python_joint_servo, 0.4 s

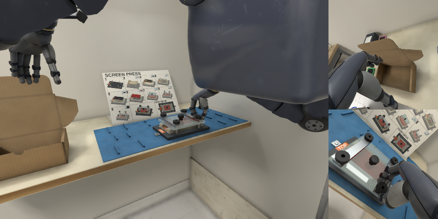R joints 0 22 -21 130 8 -86 24, 425 -164 70, 0 0 -100, 99 11 0, 20, tips 7 30 123, 26 64 125, 6 65 125, -10 43 56, -22 42 51. L joints 31 60 -14 128 41 -111 65, 463 376 267, 0 0 -100, -81 -58 0, 96, tips 15 12 123, 21 -106 124, 4 -106 125, -13 -107 122, -28 -104 102. Torso joints 759. Camera -114 298 301, 85 -45 -27, -48 -88 -3
right.servo_j([0.001, 0.385, -0.360, 2.267, 0.132, -1.504, 0.426])
right.gripper.move(0.020)
right.move_thumb(0.007, 0.030, 0.123)
right.move_index(0.026, 0.064, 0.125)
right.move_middle(0.006, 0.065, 0.125)
right.move_ring(-0.010, 0.043, 0.056)
right.move_little(-0.022, 0.042, 0.051)
left.servo_j([0.546, 1.044, -0.237, 2.236, 0.716, -1.936, 1.131])
left.gripper.move(0.096)
left.move_thumb(0.015, 0.012, 0.123)
left.move_index(0.021, -0.106, 0.124)
left.move_middle(0.004, -0.106, 0.125)
left.move_ring(-0.013, -0.107, 0.122)
left.move_little(-0.028, -0.104, 0.102)
torso.move(0.759)

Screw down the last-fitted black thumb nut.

right.servo_j([0.005, 0.381, -0.360, 2.269, 0.118, -1.516, 0.433])
right.gripper.move(0.031)
right.move_thumb(0.009, 0.023, 0.123)
right.move_index(0.026, 0.070, 0.125)
right.move_middle(0.006, 0.071, 0.125)
right.move_ring(-0.011, 0.042, 0.058)
right.move_little(-0.022, 0.041, 0.053)
left.servo_j([0.544, 1.045, -0.235, 2.236, 0.717, -1.934, 1.131])
